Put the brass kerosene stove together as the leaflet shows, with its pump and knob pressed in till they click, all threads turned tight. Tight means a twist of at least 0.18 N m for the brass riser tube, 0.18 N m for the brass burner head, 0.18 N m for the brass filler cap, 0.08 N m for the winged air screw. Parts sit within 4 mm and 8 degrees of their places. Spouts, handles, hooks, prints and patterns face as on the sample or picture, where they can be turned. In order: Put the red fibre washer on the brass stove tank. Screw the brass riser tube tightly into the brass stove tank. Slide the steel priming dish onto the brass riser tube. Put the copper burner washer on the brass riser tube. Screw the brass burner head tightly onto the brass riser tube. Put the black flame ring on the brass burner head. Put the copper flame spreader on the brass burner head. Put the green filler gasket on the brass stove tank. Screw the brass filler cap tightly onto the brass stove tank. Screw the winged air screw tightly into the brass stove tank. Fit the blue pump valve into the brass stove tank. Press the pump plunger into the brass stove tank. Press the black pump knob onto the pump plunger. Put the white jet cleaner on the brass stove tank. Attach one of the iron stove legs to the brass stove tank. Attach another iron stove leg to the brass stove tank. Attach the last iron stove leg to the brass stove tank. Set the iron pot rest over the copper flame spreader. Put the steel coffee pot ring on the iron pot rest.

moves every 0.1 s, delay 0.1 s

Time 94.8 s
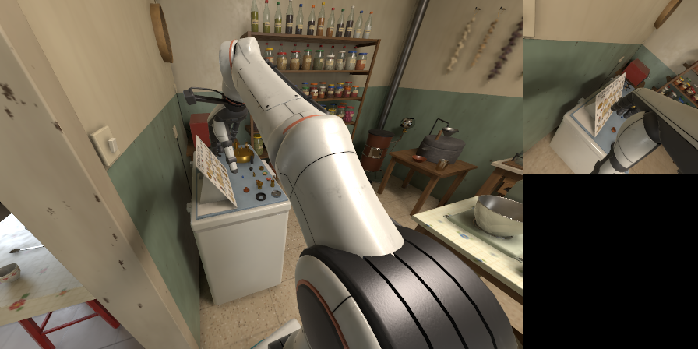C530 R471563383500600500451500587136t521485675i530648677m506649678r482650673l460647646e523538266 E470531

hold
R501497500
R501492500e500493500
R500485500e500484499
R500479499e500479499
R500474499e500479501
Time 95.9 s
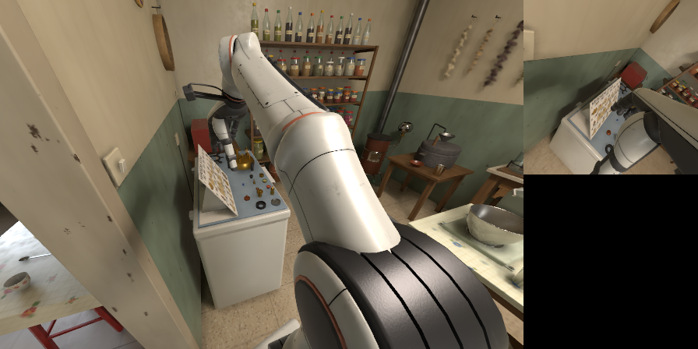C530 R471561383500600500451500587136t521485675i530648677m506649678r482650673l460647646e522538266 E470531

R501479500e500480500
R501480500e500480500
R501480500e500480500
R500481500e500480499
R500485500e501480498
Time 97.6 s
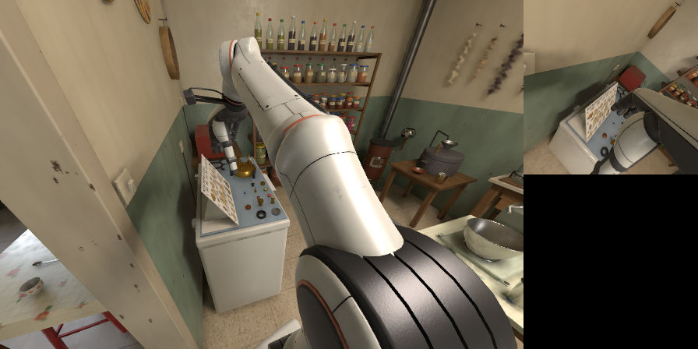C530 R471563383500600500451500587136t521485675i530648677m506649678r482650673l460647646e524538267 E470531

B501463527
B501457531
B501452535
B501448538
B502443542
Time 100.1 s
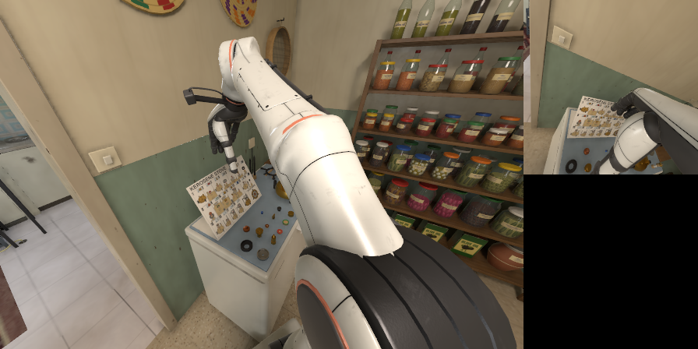C530 R471563383500600500451500587136t521484675i530648677m506649678r482650673l460647646e524538267 E470531

B500470522
B500477517
B500482513
B500488509
hold
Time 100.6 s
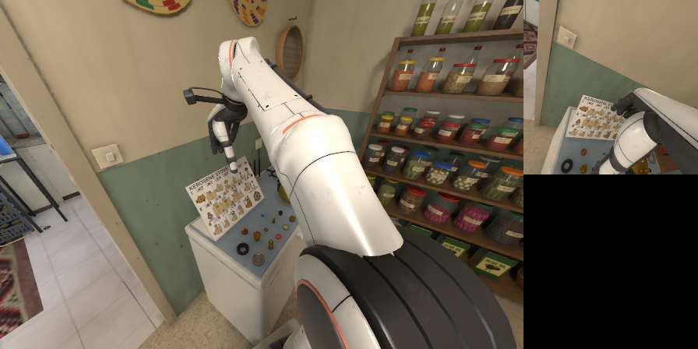C530 R471563383500600500451500587136t521484675i530648677m506649678r482650673l460647646e523538266 E470531

B500494504
B499483509
B498467517
B497454523
B497445527
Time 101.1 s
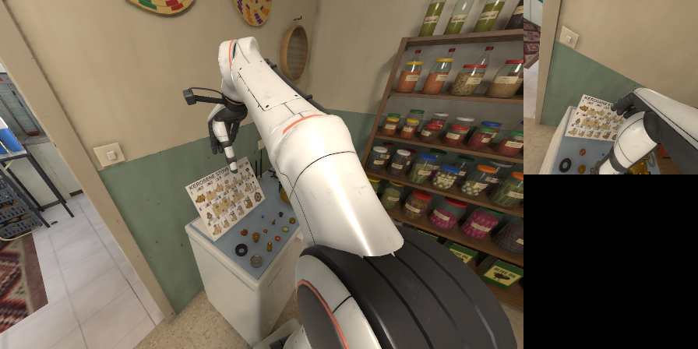C530 R471563383501600500451500587136t521484675i530648677m506649678r482650673l460647646e526538267 E470531

B497441530
B497441531
B498445529
B498453525
B498464519
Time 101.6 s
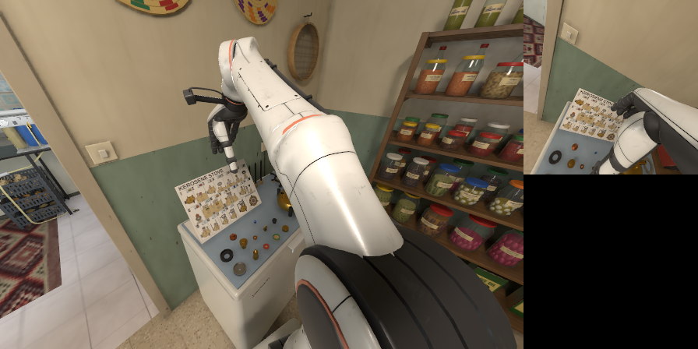C530 R471563383500600500451500587136t521484675i530648677m506649678r482650673l460647646e524538267 E470531

B498477512
B500491505
B500495502
B501489503
B501479506
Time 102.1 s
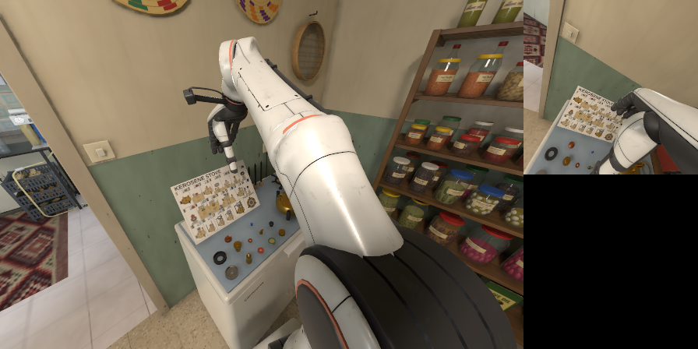C530 R471563383500600500451500587136t521484675i530648677m506649678r482650673l460647646e524538267 E470531

B501470508
B501462510
B502455512
B502449513
B502444515
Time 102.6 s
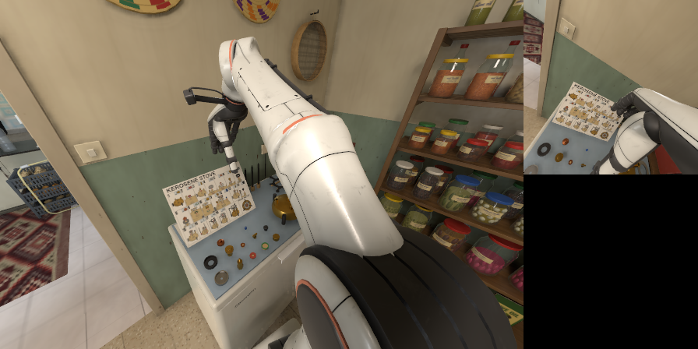C530 R471563383500600500451500587136t521484675i530648677m506649678r482650673l460647646e525538267 E470531

B503439516
B503436517
B503433518
B503431519
B504429519
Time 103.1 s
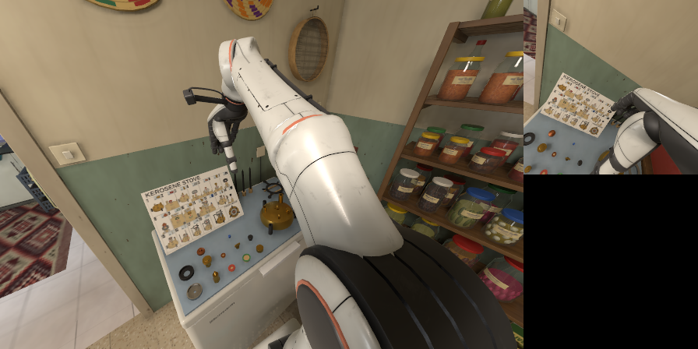C530 R471563383500600500451500587136t521484675i530648677m506649678r482650673l460647646e526538268 E470531

B504429520
B503431519
B503434518
B503437517
B503441516
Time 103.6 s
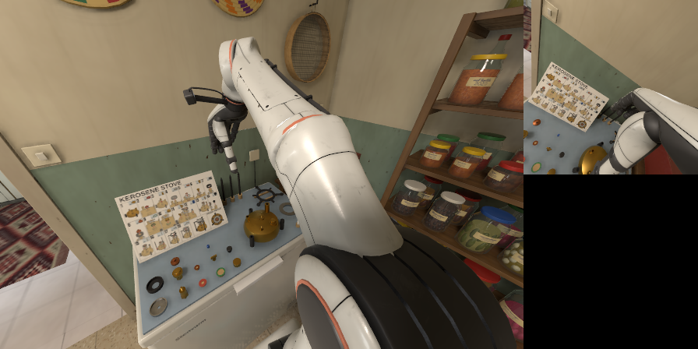C530 R471563383500600500451500587136t521484675i530648677m506649678r482650673l460647646e525538268 E470531

B502445515
B502451513
B502458511
B502466509
B501473507
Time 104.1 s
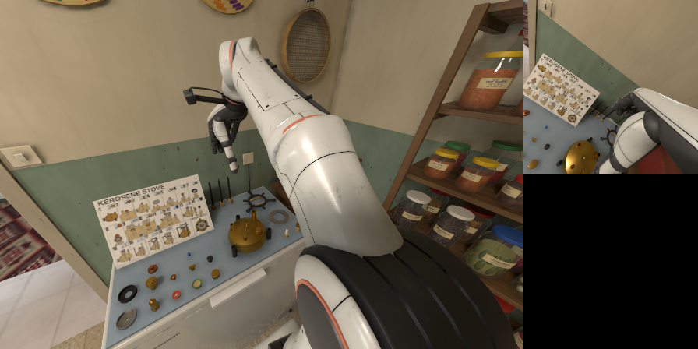C530 R471563383500600500451500587136t521484675i530648677m506649678r482650673l460647646e524538267 E470531

B500482505
B500490503
hold
hold
hold
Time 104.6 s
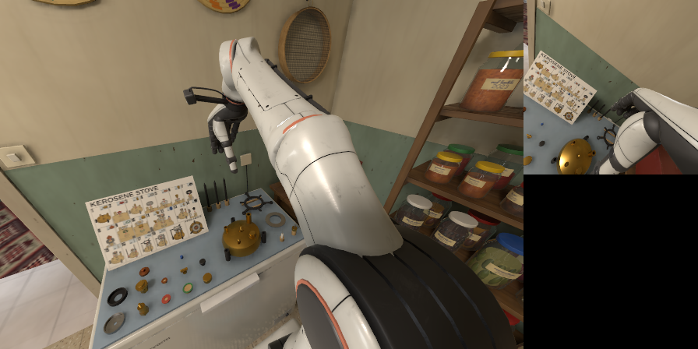C530 R471563383500600500451500587136t521484675i530648677m506649678r482650673l460647646e522538266 E470531

hold
hold
E507506
E528525
E556549
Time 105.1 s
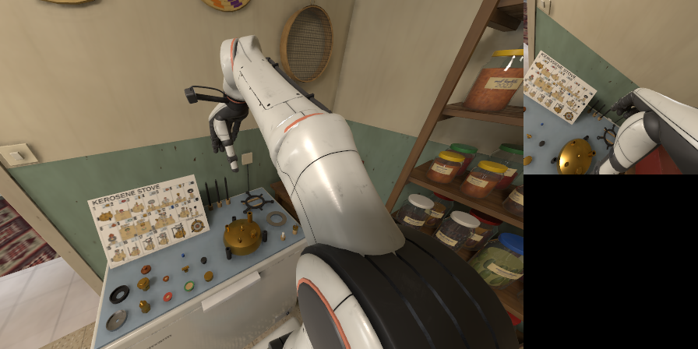C532 R476562384500600500454500589136t521484675i530648677m506649678r482650673l460647646e524537265 E472533

E577567
E578568
E556549
hold
hold
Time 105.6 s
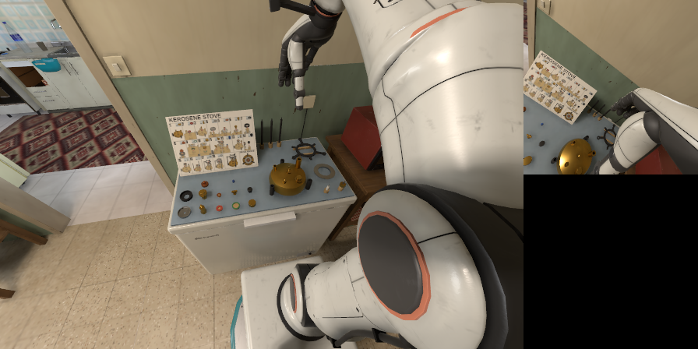C549 R530556386500600500487500599136t521484675i530648677m506649678r482650673l460647646e535531258 E491549

hold
hold
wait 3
Ri499500500m500495500
Ri497500500m500466495r500478502l501493503
Ri494500500m501428470r500439488l503462509
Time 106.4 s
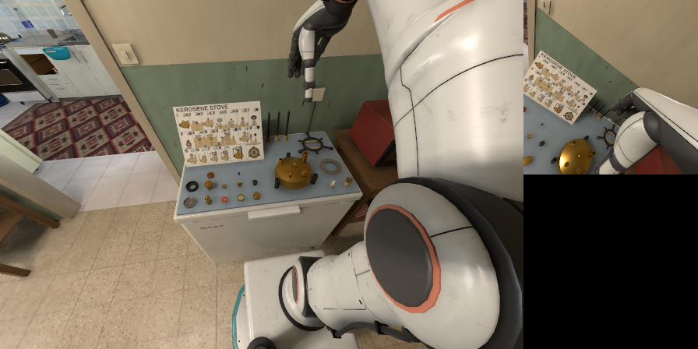C549 R532556386500600500488500599136t521485675i529648677m506639678r482646673l460646647e535531258 E492550

Ri493500499m502426443r503412448l509419487
Rm503452439r504432425l509416448
Rm502482462r503469441l506449435
Rm501495486l502488456
Rm500498492l501503481
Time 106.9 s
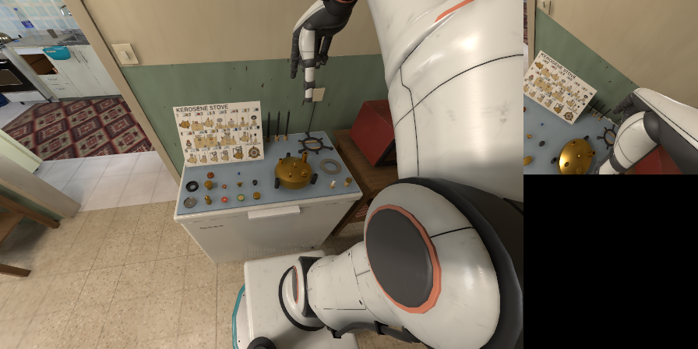C549 R532556386500600500488500599097t521484675i522643678m509562612r486556600l469553592e535531258 E492550

Rt500501500i499500500r500501493l501502493
R498499498t500507501i499495500
R494498497500501500500t500512501i500490500l500500498
R487508494500502500500t500516501i500489500r500501499
R481523492500503500500t500513500i500490499
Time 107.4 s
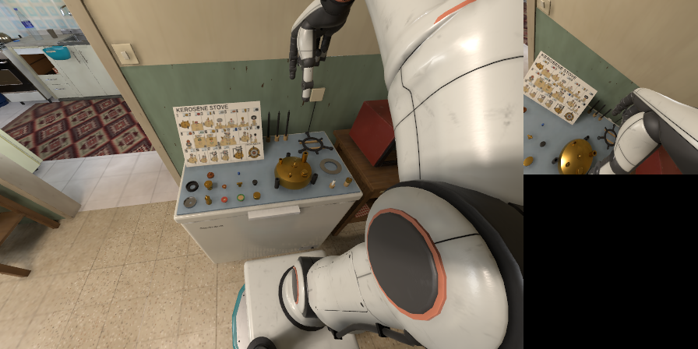C549 R529557385500600500490500599080t522496677i521633678m508562606r486557594l470555585e535531256 E492550

R477535490500505500500t500513500i500489500
R475539489500506500500t500513500i500489500
R474540488500506500500t500513500i500487500
R474540488500506500500t500511500i500488497
R474541489500505501500t500509497i500488490
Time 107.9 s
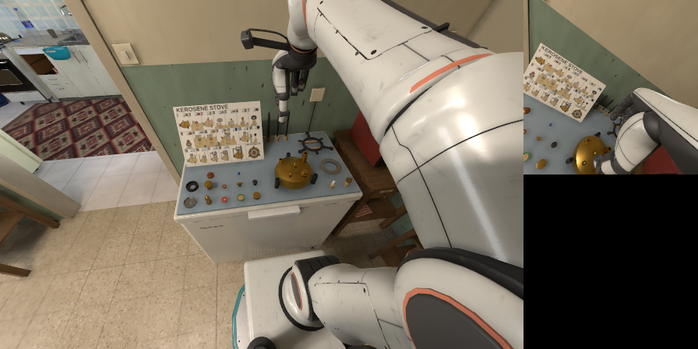C549 R515578379501600500500500600051t522516677i521615677m508562606r486557594l470555585e539533246 E492550

R474541489500505501500t500509491i502488481
R473541489500506500500t500510484i502489482
R473541489500506500500t501507486i501497491
R474541489500506501500t500503491i500497496
R474541489500506501500t501506493
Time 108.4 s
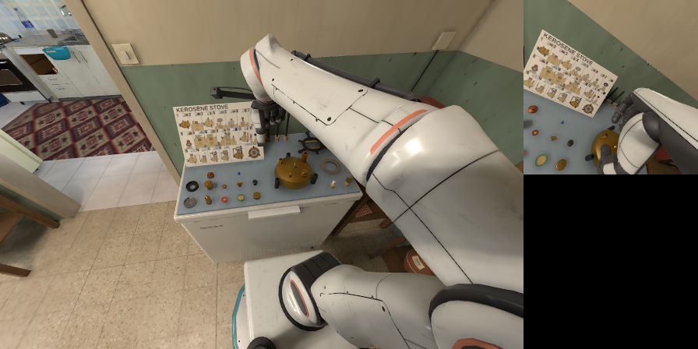C549 R500601374500600500511500599031t523529660i523601658m508562606r486557594l470555585e545533246 E492550

R474541489500506501500t501511493i500496499m500500498r500500499l500500499
R473541489500506501500t500501499i500499500m501500500r500500499l501500500
R473540489500506501500t500499501i500498499
R474540489500505500500t501505499i502490496m500500498r500500498l501500498
R474541489500505500500t501501498i500501500m499500500r500500501l500500501
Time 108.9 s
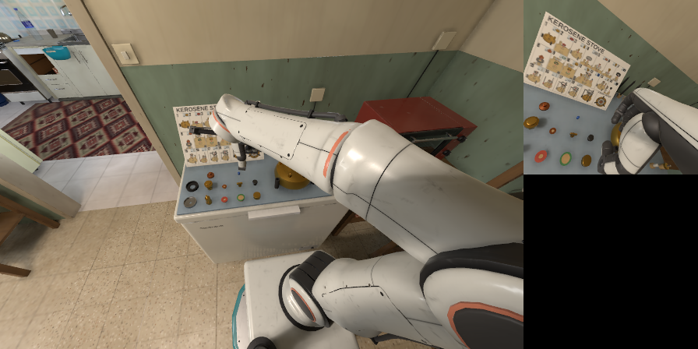C549 R485623368500600501521499598023t523534656i524596655m509562605r486557593l470555584e544532255 E492550

R474541489500506501500m500500501r500500501l500500501
R473541489500506501500t500496500m500500502l500500501
R473540489500506501500
R474540489500506501500
R475539489500505501500
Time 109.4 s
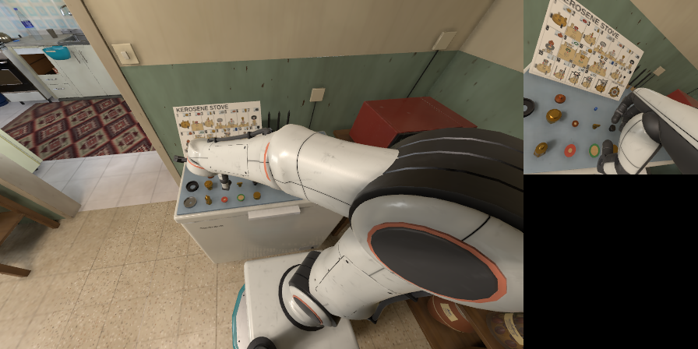C549 R470646362500600501532499595025t524534655i524599656m509562606r486557594l470555585e532531269 E492550

R478535491500504501500
R481531492500504501500
R486526494499503501500
R492522496499502501500
R497516498
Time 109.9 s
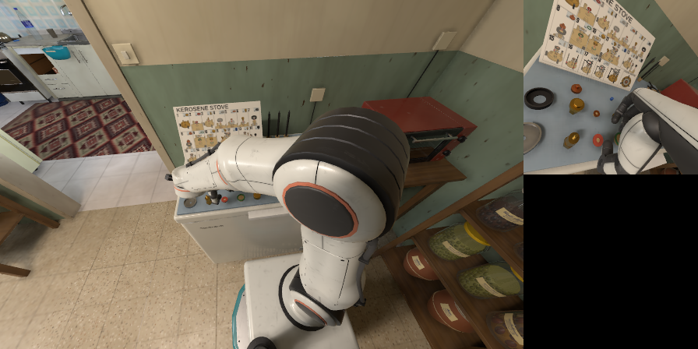C549 R460663358500600500538500592025t524534655i524599656m509562606r486557594l470555585e518533278 E492550

R500510499
R501505500
R501502500
hold
hold
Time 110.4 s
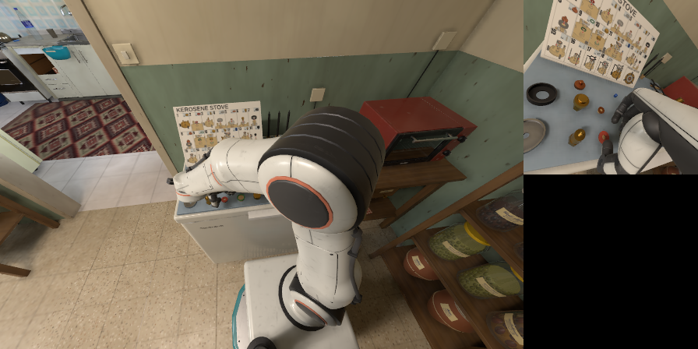C549 R460666358500600500538500592025t524534655i524599656m509562606r486557594l470555585e516534280 E492550

hold
hold
R502499500
R502498500
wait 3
R501500499
R501502498
R502504498
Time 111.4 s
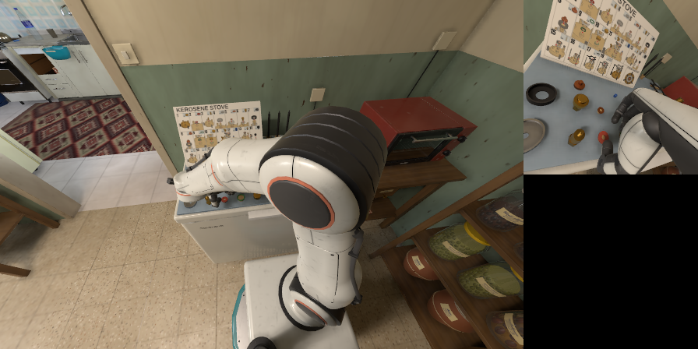C549 R460666358499600500538500592025t524534655i524599656m509562606r486557594l470555585e517534280 E492550

R502505498501500501500
R502505498
R501505499
R501505500
R501505500
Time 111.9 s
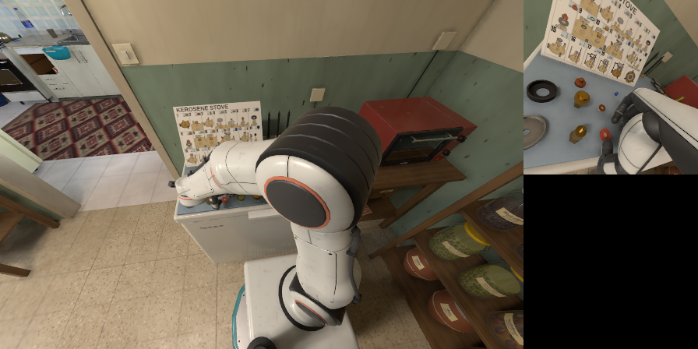C549 R460669357499600501538500592025t524534655i524599656m509562606r486557594l470555585e515534280 E492550

R502505500
R501505500
R501505500
R501505499
R502505499
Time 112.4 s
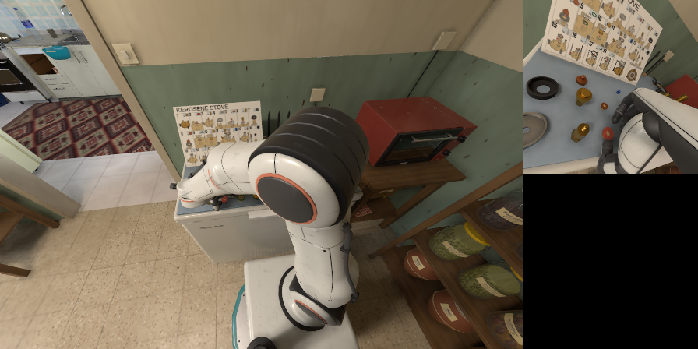C549 R460672357499600500538500592025t524534655i524599656m509562606r486557594l470555585e513535282 E492550

R501505500
R501505500500499500500
R501504500
R501504500
R501505500
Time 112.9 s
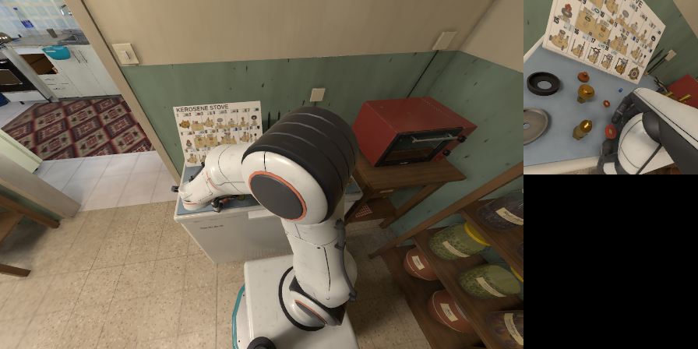C549 R460675357499600500538500593025t524534655i524599656m509562606r486557594l470555585e512536283 E492550

R501505500
R501499499
hold
R501499500
hold
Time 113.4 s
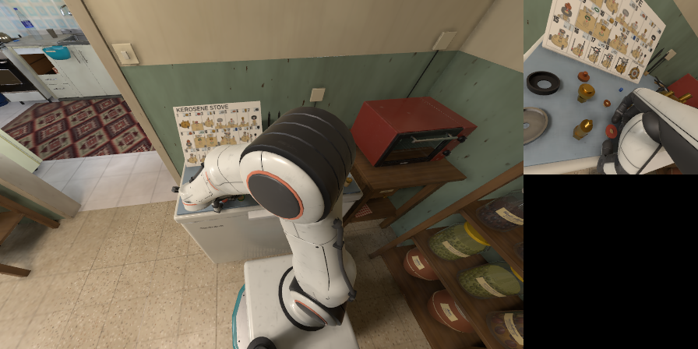C549 R460676357499600500538500593025t524534655i524599656m509562606r486557594l470555585e512536283 E492550

hold
hold
R501495500t501508500i501496500
R501492500500501499500t501509500i501495500
R501493500
Rt500502500i500495500
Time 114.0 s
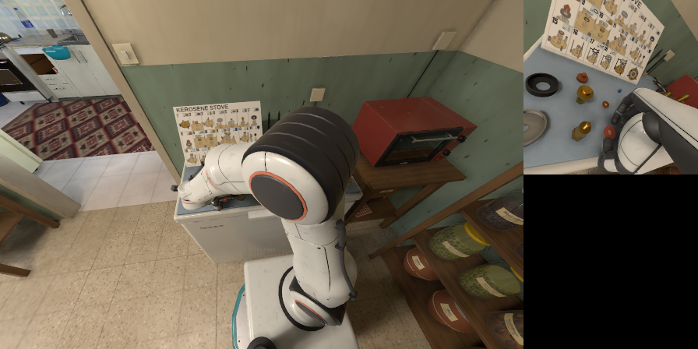C549 R460674357500600501539500592015t525542655i525595656m509562606r486557594l470555585e512536282 E492550

Ri500495500
Ri500495500
Rt500501500i501495500
Rt500503500i501495500
Rt500504500i500495500
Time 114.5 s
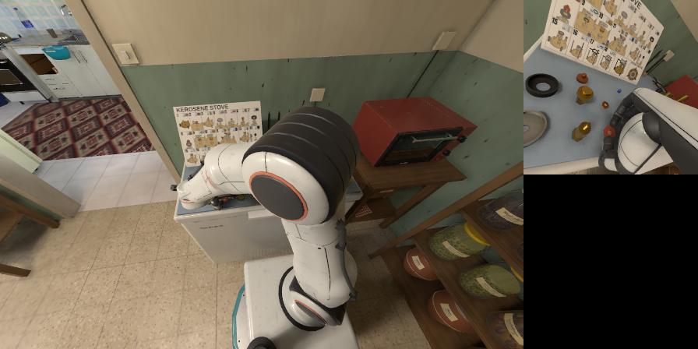C549 R460673357500600500539500592011t524543655i525588657m509562605r486557594l470555585e512536282 E492550

Rt500504500i500495500
Rt500500499i500499499
R501500500t500502498i500497498m500500498r500500498l500500498
Ri501496498m500499495r500500496l501500496
Rt501504498i501495498r500500496l501501496
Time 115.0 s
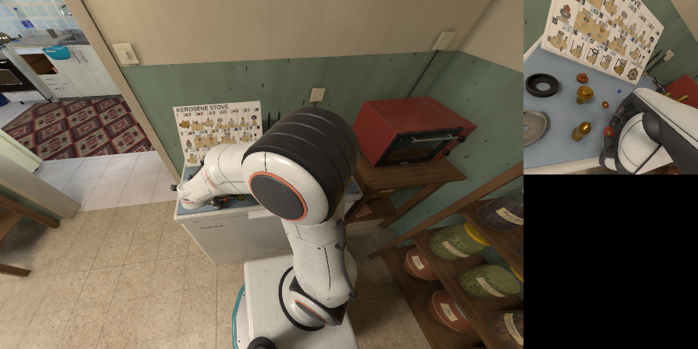C549 R460674357500600500539500592009t524543655i525586657m509562603r486557592l470555583e512536282 E492550

Rm500500495r500500496l501501496
Rt500505499m500500495r500500496l501501496
Rr500500496
R501498500m500500496r500501496l500501497
R503490500m500500496r500501496l500501497
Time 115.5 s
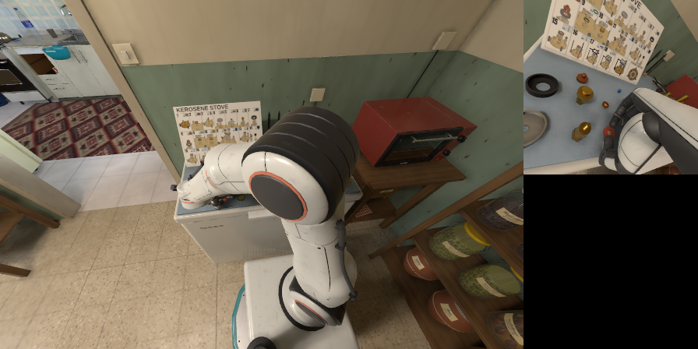C549 R460673357500600500538500592009t524543655i525586657m509561596r486557586l470557577e512536282 E492550

R506481502
R518477508500499500500m500501497r499501498l500501498
R532480514499498500500m500502498r499502498
R542483518499497500500
R547483520500497500500
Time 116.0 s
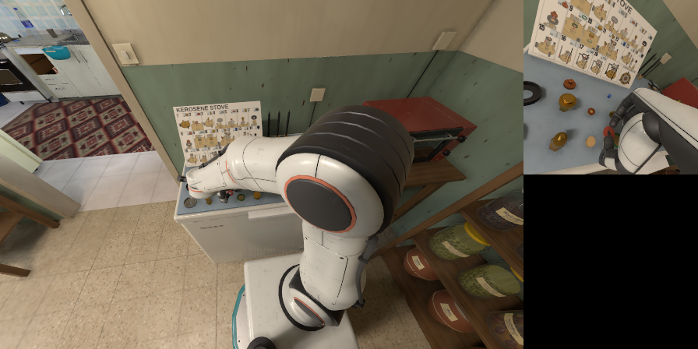C549 R473663363500600499536501593010t524543655i525586657m509563591r486559582l469559574e524532276 E492550

R548484520501497500500
R548484520501498500500
R548484521501498499500
R549484521501497499500
R548485520501497499500
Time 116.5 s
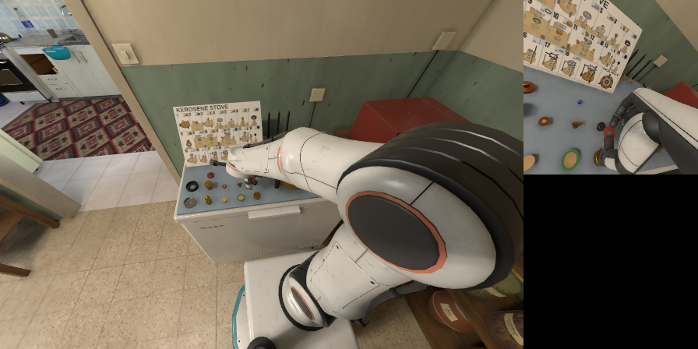C549 R498655374499600499530501595010t524543655i525586657m509563591r486559582l469559574e535531267 E492550

R548484521501498499500
R548483521501498499500
R548484521501497499500
R548485521500497499500
R547487521500498499500
